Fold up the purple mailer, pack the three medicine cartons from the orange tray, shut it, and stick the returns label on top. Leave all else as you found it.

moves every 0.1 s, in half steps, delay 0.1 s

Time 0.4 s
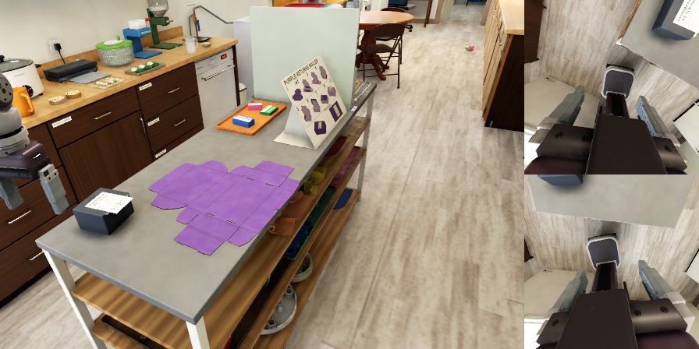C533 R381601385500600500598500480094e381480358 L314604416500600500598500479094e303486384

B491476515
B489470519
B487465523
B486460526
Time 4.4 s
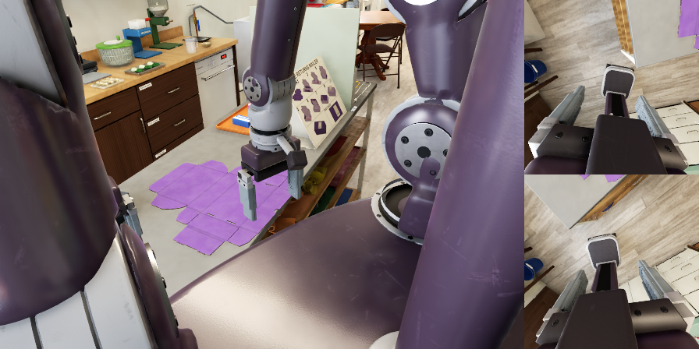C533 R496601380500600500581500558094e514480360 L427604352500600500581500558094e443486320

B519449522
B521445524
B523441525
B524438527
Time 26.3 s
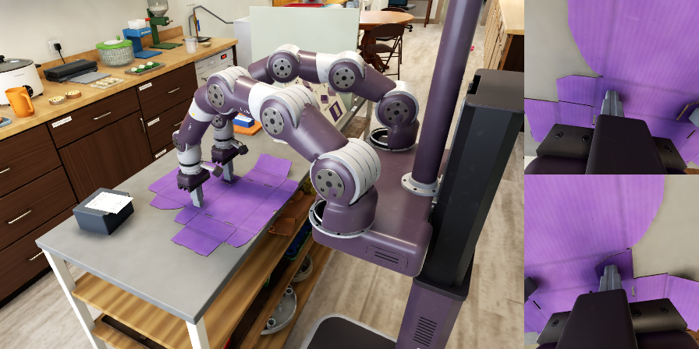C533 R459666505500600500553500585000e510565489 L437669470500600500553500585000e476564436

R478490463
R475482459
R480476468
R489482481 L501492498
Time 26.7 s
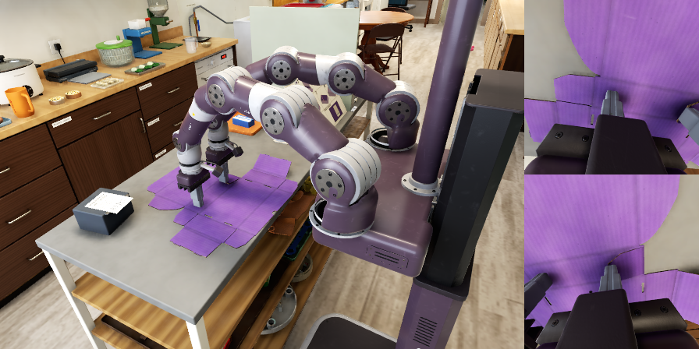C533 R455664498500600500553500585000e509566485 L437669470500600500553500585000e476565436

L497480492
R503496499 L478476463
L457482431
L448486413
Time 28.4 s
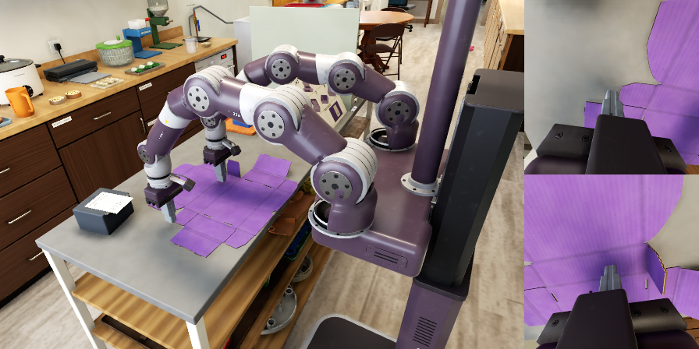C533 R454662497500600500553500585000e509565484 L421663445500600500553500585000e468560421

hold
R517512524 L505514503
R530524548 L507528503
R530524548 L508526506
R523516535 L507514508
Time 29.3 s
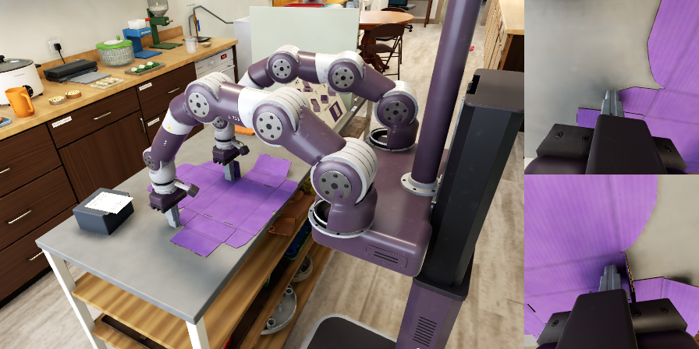C533 R460668507500600500553500585000e511566490 L423669447500600500553500585000e467564423

R501508498 L510494511
L508484511
R502508496 L509470513
L511460519
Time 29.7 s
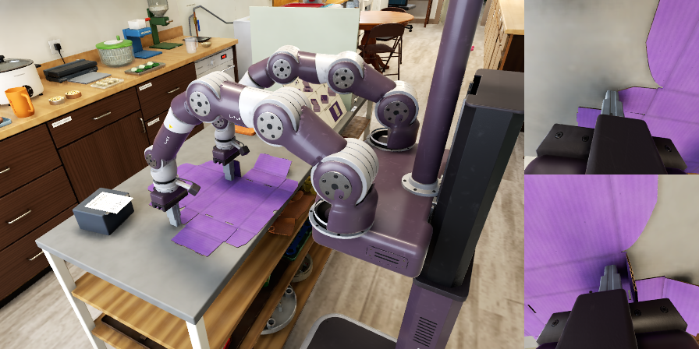C533 R460668507500600501553499585000e511566490 L423668448499600499553501585000e468563423

L515456525
L519458529
L525464536
L529472542
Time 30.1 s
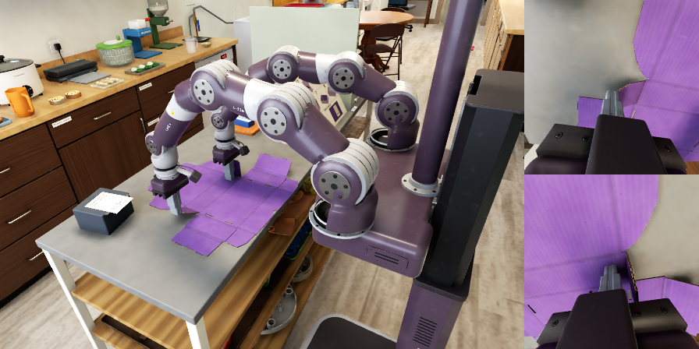C533 R460668507500600501553499585000e511567490 L425659451499600499553501585000e471557424

L529490542
L527508542
L529520542
L527514542
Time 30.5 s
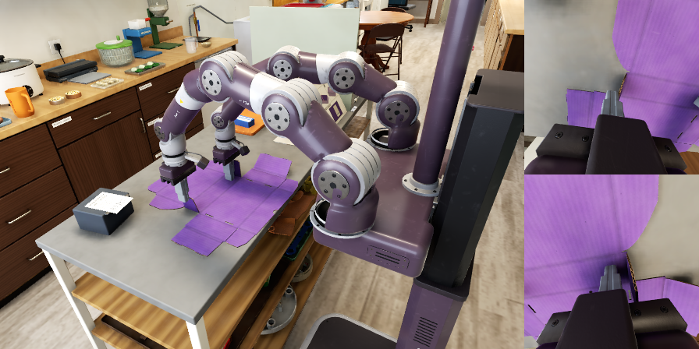C533 R460668507500600501553500585000e511567490 L431655459500600499553501585000e475555428

L528516538
L525524536
L522540533
L518548526
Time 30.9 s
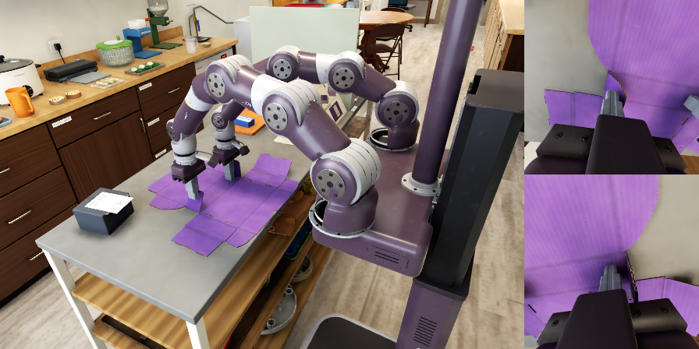C533 R460668507500600500553500585000e511566490 L436660468500600500553500585000e477558433

L512540517
L508522511
L515500520
L525488536
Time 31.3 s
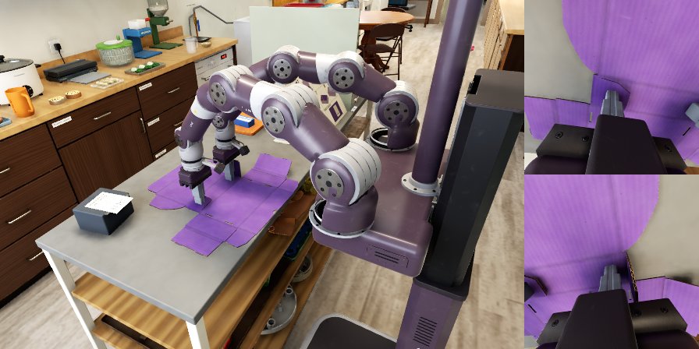C533 R460668507500600501553500585000e511566490 L438667472500600500553500585000e477564437

L528480540
R504506497 L525472527
R504494497 L543476489
R510482494 L566484454
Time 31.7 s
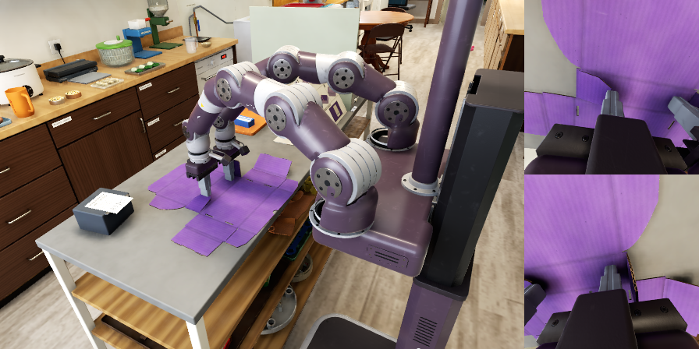C533 R460668507500600500553500585000e511566490 L443664479499600500553500585000e481562440

R542468471 L582488430
R582466453 L589490420
R608474458 L590496417
R619484477 L585502414
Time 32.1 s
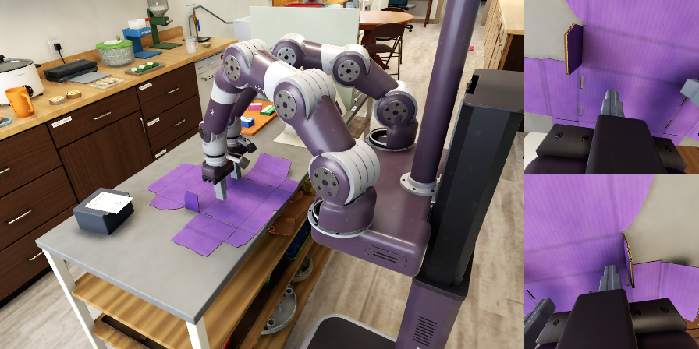C533 R468663502499600500553500585000e515556487 L459661466499600501553500585000e488549435

R624494499 L580506416
R626500515 L572508423
R626502520 L554506442
R624502519 L536502462
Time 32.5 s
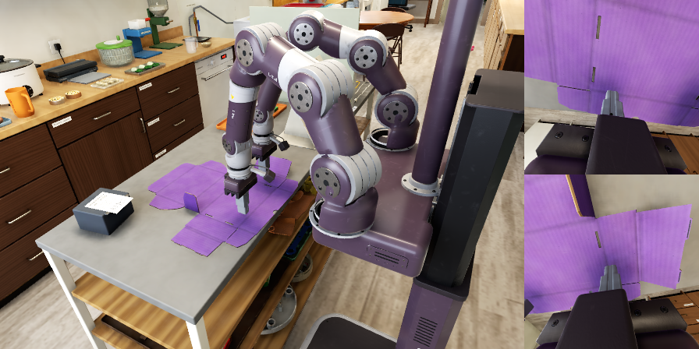C533 R494662501499600500553500585000e526544488 L476663449499600501553500585000e495541429

R606502515 L518500482
R581502512 L505500494
R546502506e515496510 Le491498509
R517500501
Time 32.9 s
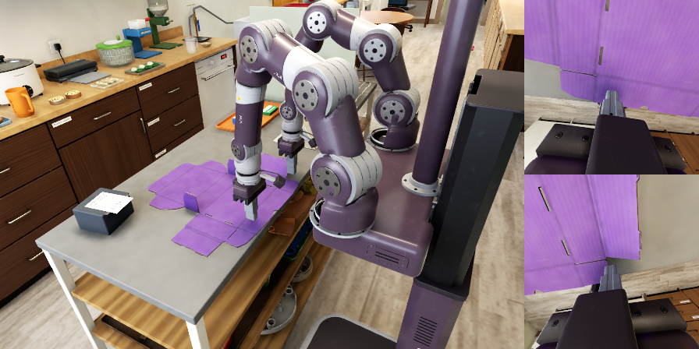C533 R516662504499600500553501585000e535539493 L481663444500600500553500585000e496540427

hold
hold
hold
hold
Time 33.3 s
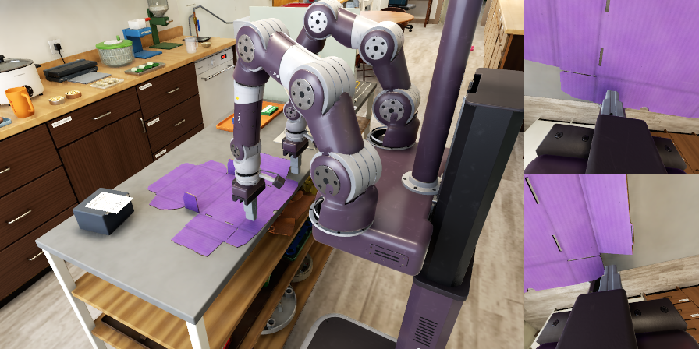C533 R518663504500600500553500585000e536539494 L480663445500600500553500585000e495540428

hold
L501500498
hold
L502498496
hold
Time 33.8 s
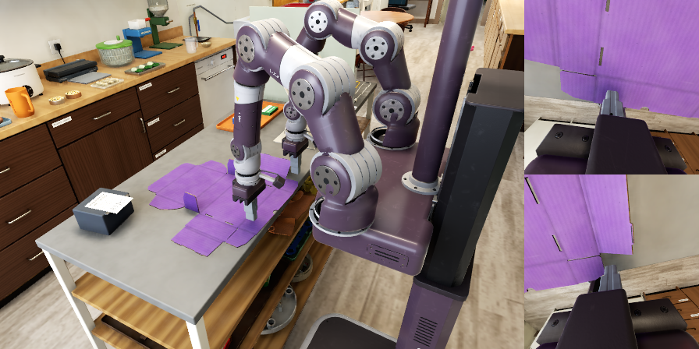C533 R518663504500600500553500585000e536539494 L480663444500600500553500585000e495540428

hold
R504514500 L500512496
R505530498 L501524494
R500528496 L501522494
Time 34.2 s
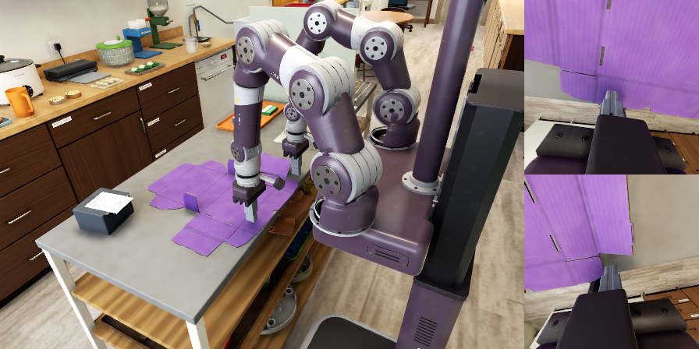C533 R519665504500600500553500585000e535540494 L480665444500600500553500585000e494540428

R497516492 L500514496
R498508490 L500510496
R498506490 L502508496
R496502489 L501506498
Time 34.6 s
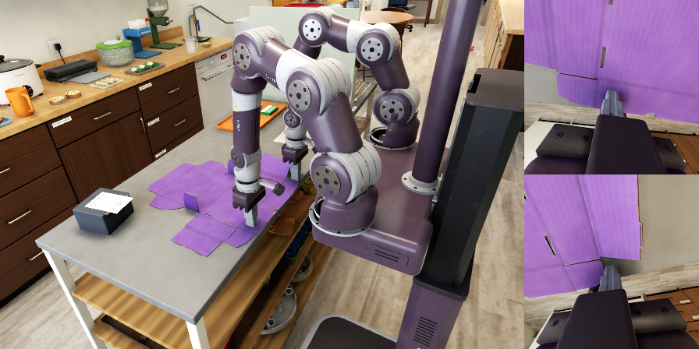C533 R518669503500600500553500585000e533544495 L480668443500600500553500585000e493543430

R494498488 L500506500
R495490491
R494482493
R494472490
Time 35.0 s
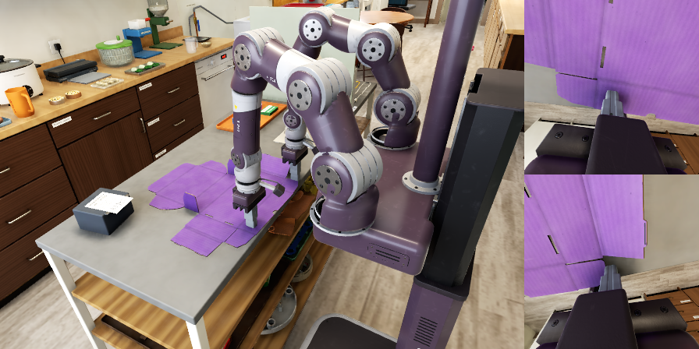C533 R517668502500600500553500585000e532544493 L480669443500600500553500585000e492544430

R492462485
R486458478
R482458472
R477462465
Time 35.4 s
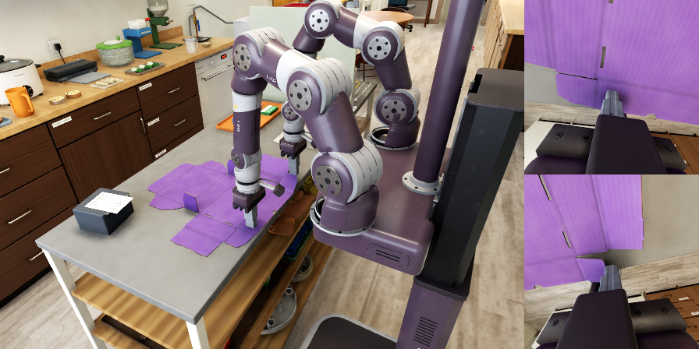C533 R516660500501600501553499585000e535538490 L480669443499600500553501585000e492544430

R475470459
R473490458
R475506459
R476508462
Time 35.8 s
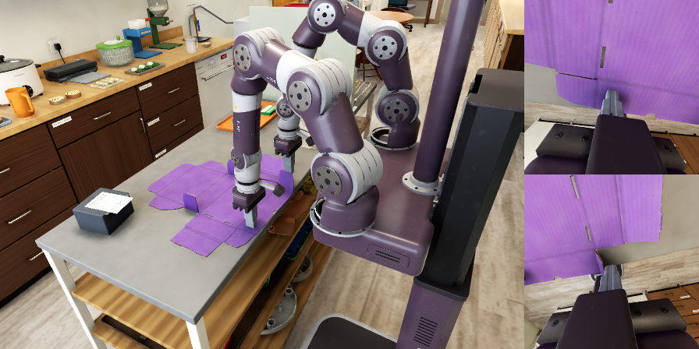C533 R511655492500600501553499585000e536534483 L480669443500600500553500585000e492544430

R477510460
R477518460
R476526462
R481538466
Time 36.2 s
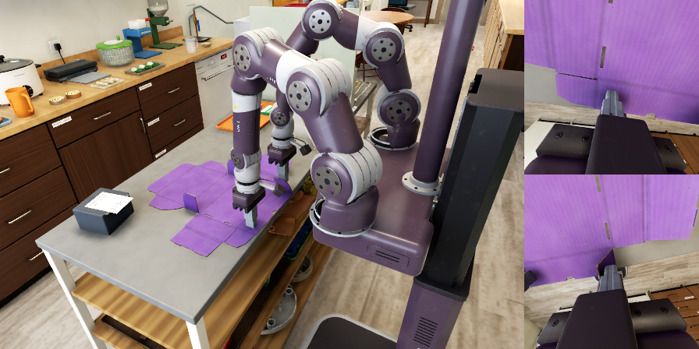C533 R505658483500600500553500585000e531536478 L480669443500600500553500585000e492544430

R484548473
R491540482
R494522488
R488500479
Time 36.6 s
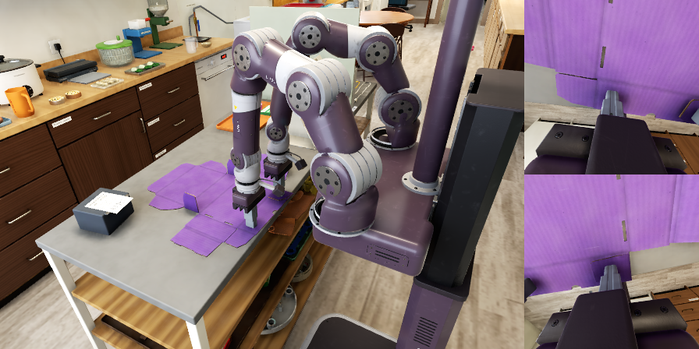C533 R502667478500600500553500585000e524544475 L480669443500600500553500585000e492544430

R479486461
R474480457
R480474468 L503502499
R492482485 L503492499
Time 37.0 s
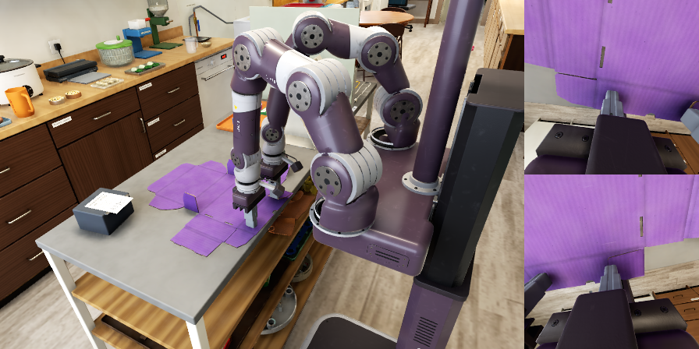C533 R498664472500600500553500585000e524543470 L480669443500600500553500585000e492544430

R498492495 L499480493
L480478464
L457484431
L446488413
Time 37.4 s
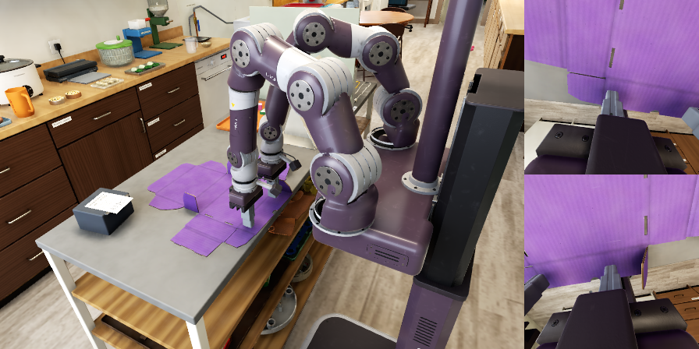C533 R497662471500600500553500585000e525542469 L477666438500600500553500585000e492541427

L445488410
L455490423
L466492442
L482494467
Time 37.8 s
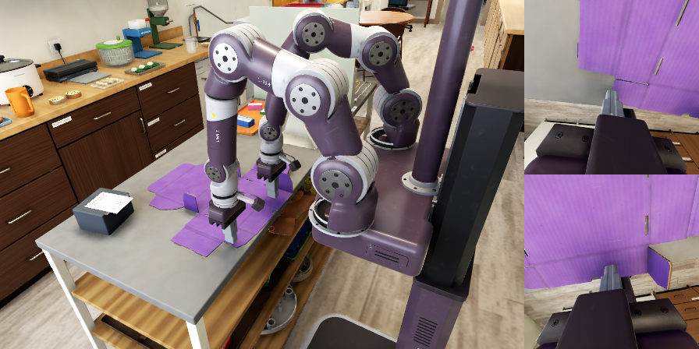C533 R497662470500600500553500585000e525542469 L466664421500600501553499585000e484539413

L494496488
hold
hold
hold
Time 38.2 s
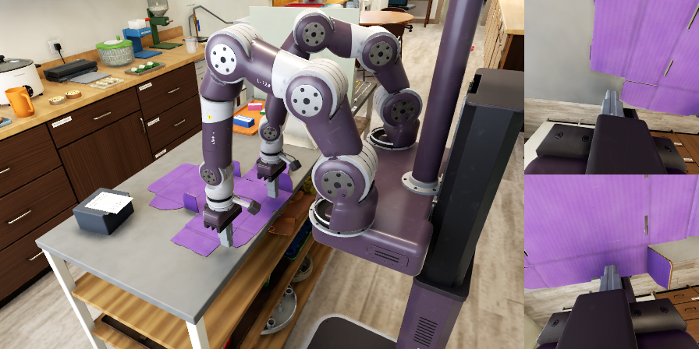C533 R497662470500600500553500585000e525542469 L465663418500600500553500585000e482539410

R519512525 L503516504
R532524549 L506530507
R532524549 L506526510
R525516536 L507514508
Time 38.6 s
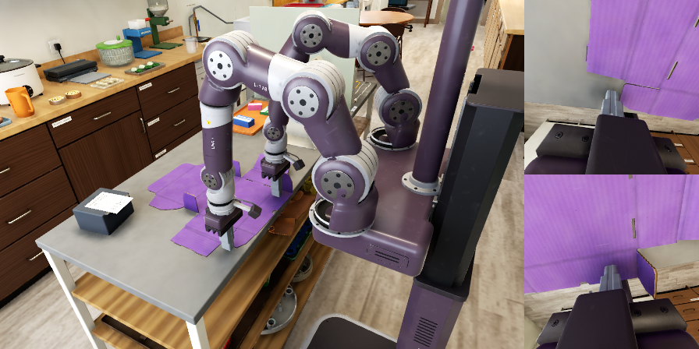C533 R501666477500600500553500585000e525543473 L465667419500600500553500585000e481542412

R516510518 L506510505
R508508506 L506508505
R504506500 L507502508
R503506499 L508498511
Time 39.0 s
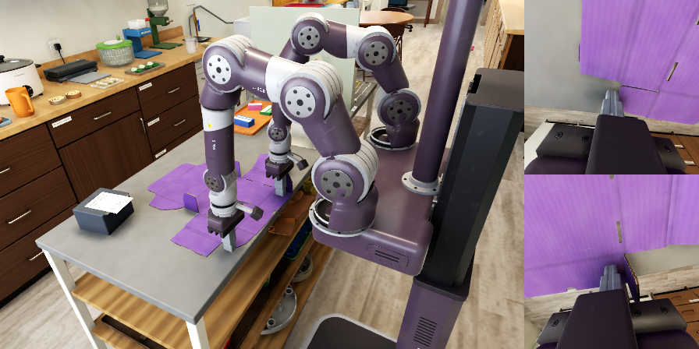C533 R503668480500600500553500585000e524545477 L466669420500600500553500585000e480544414

L506492510
L507484508
L508470511
R501504498 L511462514
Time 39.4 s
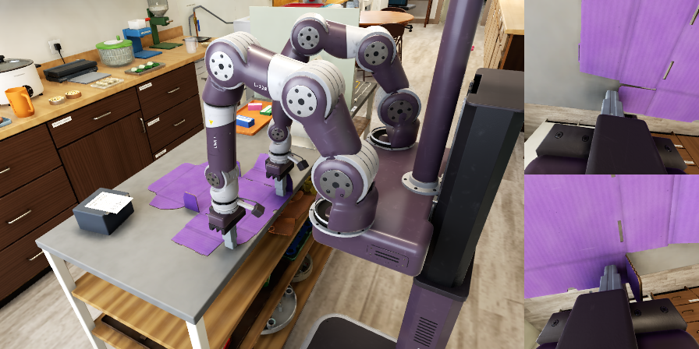C533 R503668480500600500553500585000e524545477 L467667422499600500553501585000e481543414

L513458519
L518458526
L524462534
L526470539
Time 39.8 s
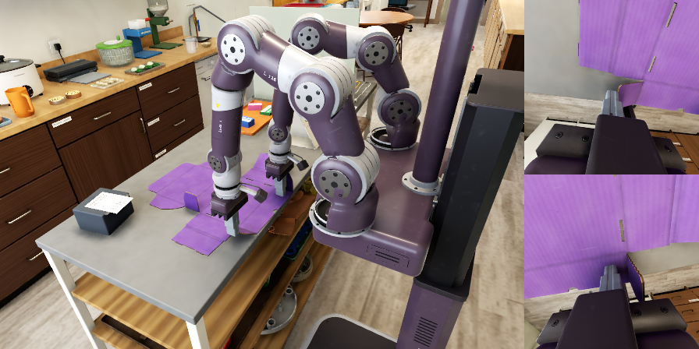C533 R503668480500600500553500585000e524545477 L469658425499600499553501585000e488536414

L527488542
L527504542
L529516542
L527512542
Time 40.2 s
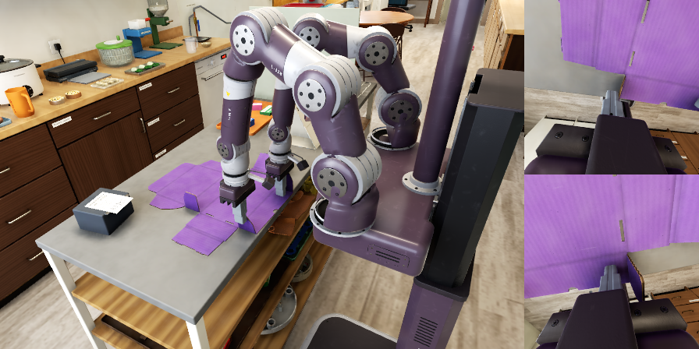C533 R503668480500600500553500585000e524545477 L474656434500600499553501585000e493533418

L526518539
L525526536
L524538534
L520548527
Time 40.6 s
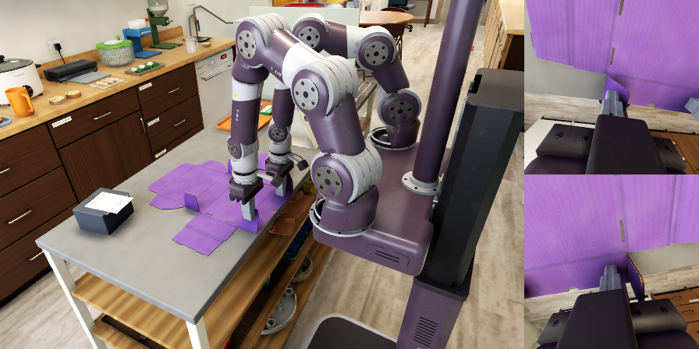C533 R503668480500600500553500585000e524545477 L479661442499600500553501585000e495537425

L514540518
L508522511
L515498520
L525486536
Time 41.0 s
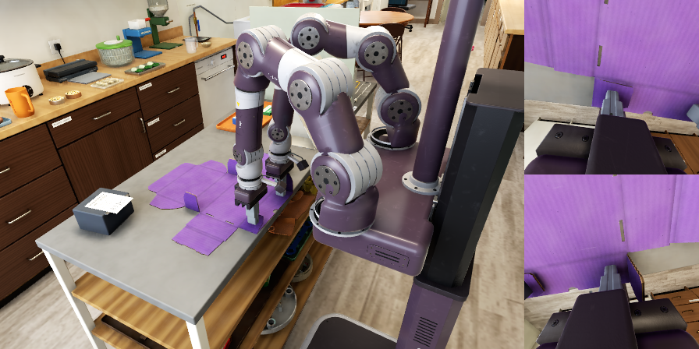C533 R503668480500600500553500585000e524545477 L482667445500600500553500585000e494543431

L528478540
R502502501 L522470528500504500500
R502492501 L525466499501528498500
R497480501500496500500 L527464471501554498500
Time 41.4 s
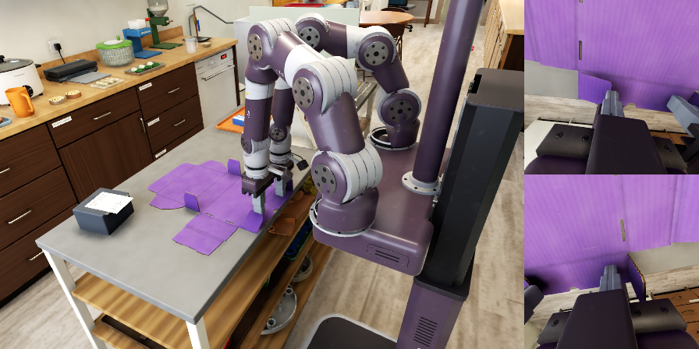C533 R503668480500600500553500585000e524545477 L487662452499600500556501583000e500540433

R471474504500474500500 L523464456500572500500
R444476511500450500540 L517468450500580500500
R428484517500434500540 L505476456500582500500
R425490518500426500540 L495484460498584499500
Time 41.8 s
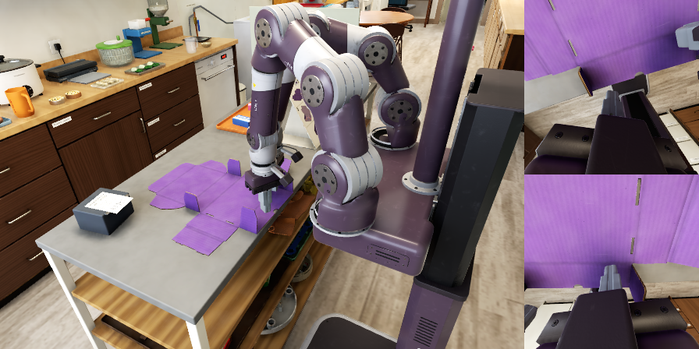C533 R495663482500600500530500595013e525543477 L491655443499600501591500542000e504533426

R443494513500422500540 L488488461498584499500
R463496507501418503540 L485488462500582500500
R474498503501416503520 L485488462500580500500
R476498504500416500500 L484488464499576502500
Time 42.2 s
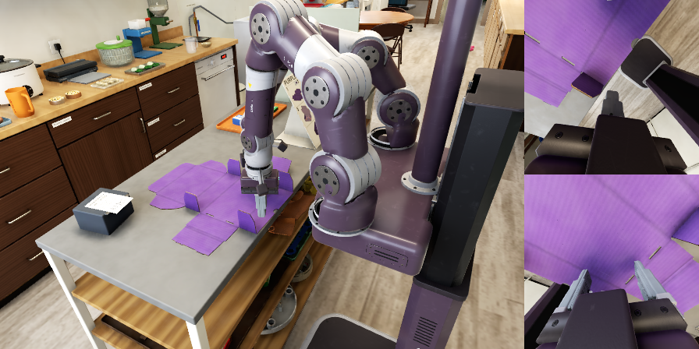C533 R484662485500600500471500596088e521546478 L488653435500600501598500482000e503529420

R475500506500418500500 L489492472499558502500
R475502506499422502500 L493496483497536501500
R481502502499440502500 L497498492497516501500
R490500502499462502500
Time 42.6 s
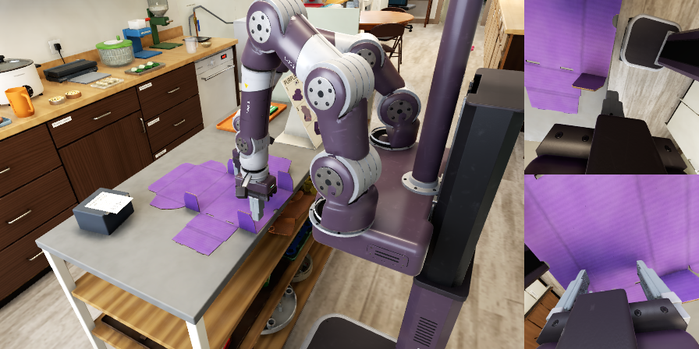C533 R478663486500600500423500564088e518549478 L486652430500600500585500447000e502528415

R496500500501482503500
R500498500502494501500 L503498499500500500500
hold
hold
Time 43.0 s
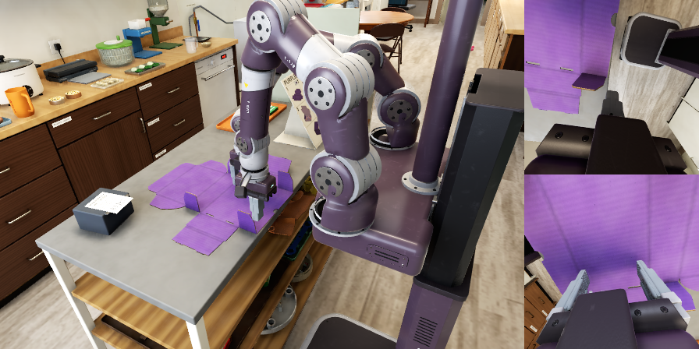C533 R477663486500600500415500553088e518550478 L486651430500600500585500447000e502528415

R492514489
R483526481 L502502501
R485524484 L501514512500498500500
R494516493 L501526521500494500500
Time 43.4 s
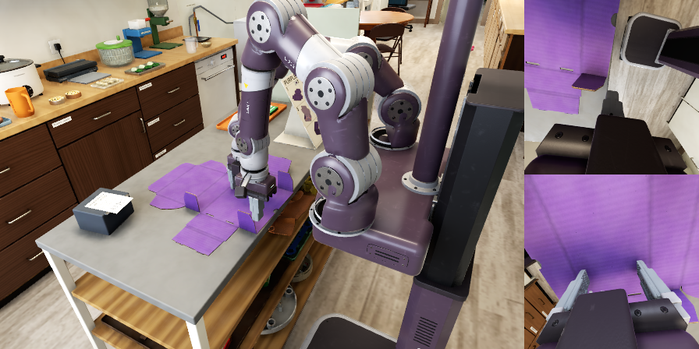C533 R475666484500600500416500554088e516553477 L486652430500600500585500447000e501528415

R501510498 L499524521
R504508500 L493514514
R504510500 L487502509
R504514500 L482492509
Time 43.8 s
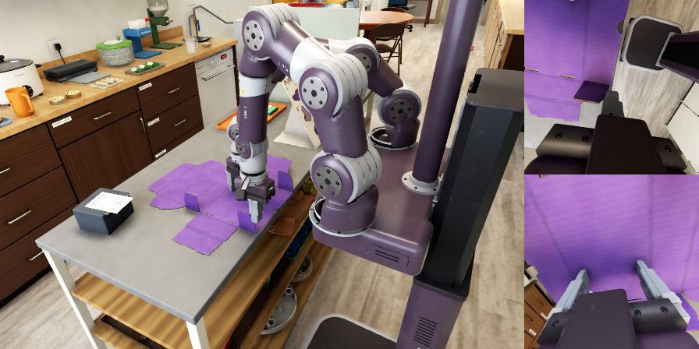C533 R474668483499600500416499554087e515555477 L484656434500600500586500449000e499532420

L478486514
L472484518
L463482522
L459488525
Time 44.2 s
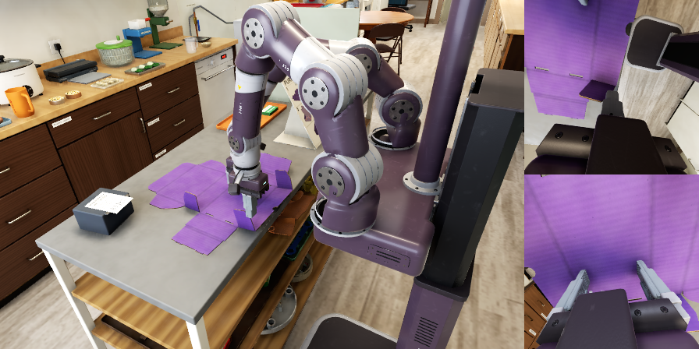C533 R474668483499600500416499554087e514555477 L480653436501600499586499449000e498531420

L455496530
L452502530
L450510531
L448520531
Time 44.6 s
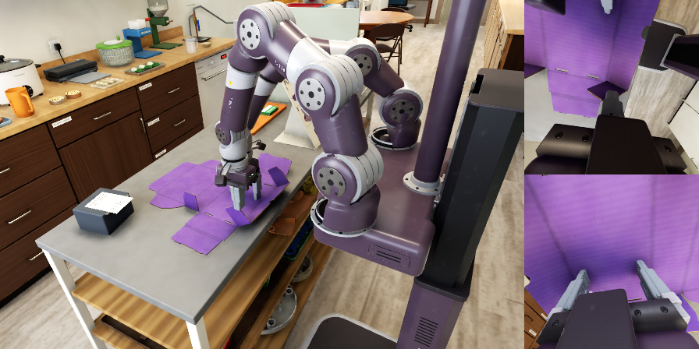C533 R474668483499600500416499554087e514555477 L471650442500600499586500449000e496532420

L451526528
L460530523
L470532517
R504510500 L480530510
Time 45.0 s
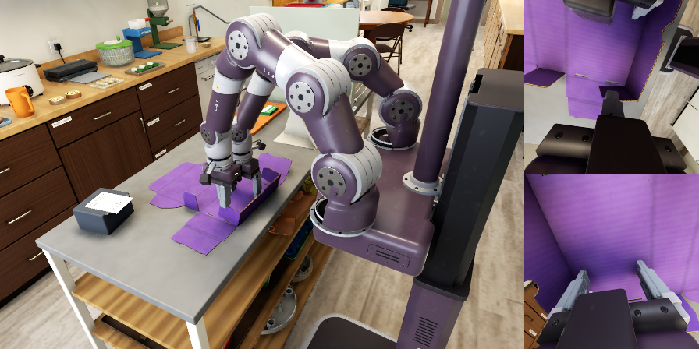C533 R474668483499600500416499554087e514555477 L461653448500600500586500449000e490537423

R504494500 L492524503
R506470501500500500462
R511432496500500500500
R516408490
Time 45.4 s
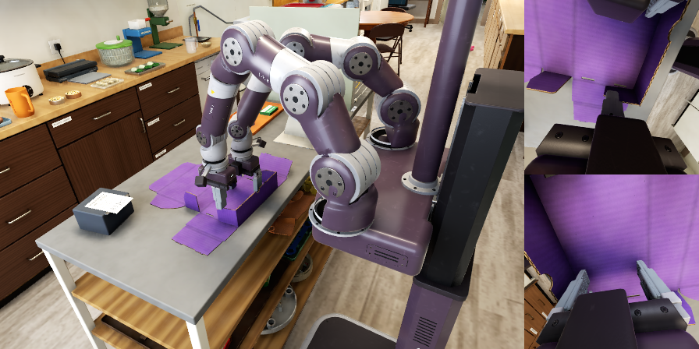C533 R475664484499600500416499554073e516553477 L459655449500600500586500449000e488540425

R528418482 L504510495
R541444475
R561476465
R571502458
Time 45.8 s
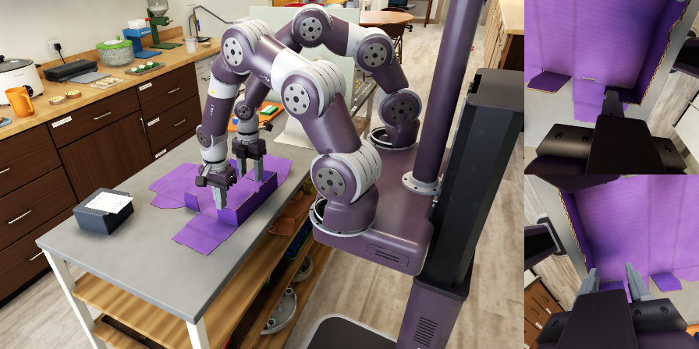C533 R482649479499600500416499554049e524540474 L459655449499600500586501449000e488540425

R550508470
hold
hold
hold
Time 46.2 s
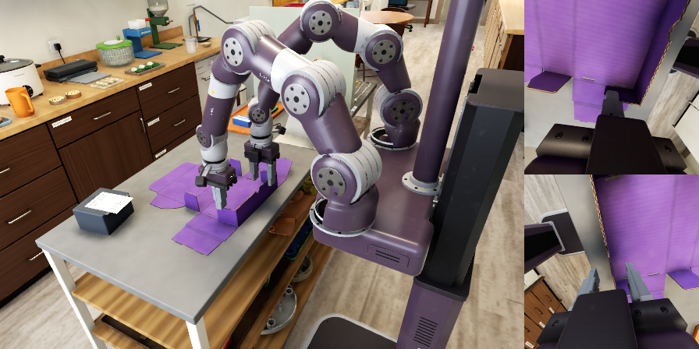C533 R490650474500600500416499554049e529536471 L459655449499600500586501449000e488540425

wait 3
R501500498
hold
hold
R501498498
hold
R501514498500500500472
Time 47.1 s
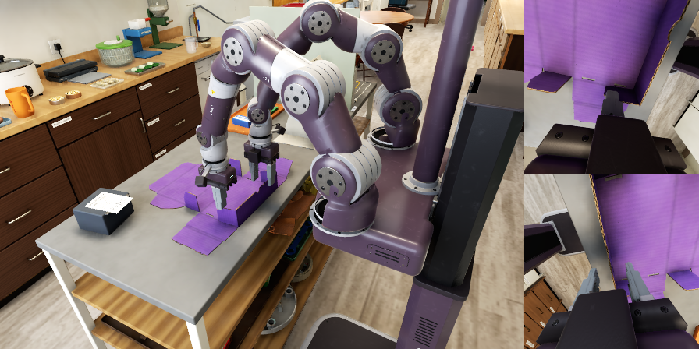C533 R490650474500600500416500554049e528536471 L459655449500600500586500449000e488540425

R501542498
R503548499
R500524500
hold
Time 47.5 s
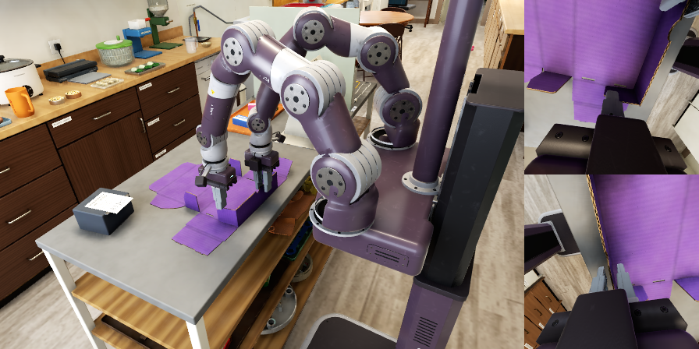C533 R490658474500600500416500554021e525541471 L459655449500600500586500449000e488540425

hold
R503500499500500500478
hold
hold
